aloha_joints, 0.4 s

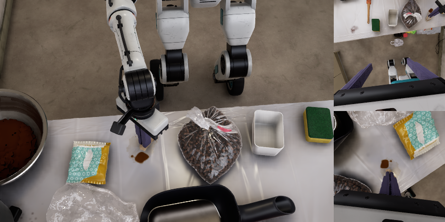R joints 69 13 -41 32 42 -93 56, 639 -264 16, 0 0 -100, -74 -68 0, 3. L joints 135 31 -101 94 -50 100 -117, 392 126 370, 0 0 -100, 0 -100 0, 128. Torso joints 306. Camera 1117 -248 958, -51 5 -86, 8 100 0
[2.364, 0.534, -1.767, 1.649, -0.879, 1.741, -2.035, 1.00, 1.201, 0.224, -0.718, 0.565, 0.741, -1.620, 0.986, 0.02, 0.306]

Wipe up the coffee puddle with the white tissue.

[2.364, 0.533, -1.767, 1.649, -0.879, 1.741, -2.034, 1.00, 1.162, 0.236, -0.714, 0.667, 0.738, -1.655, 1.042, 0.04, 0.306]
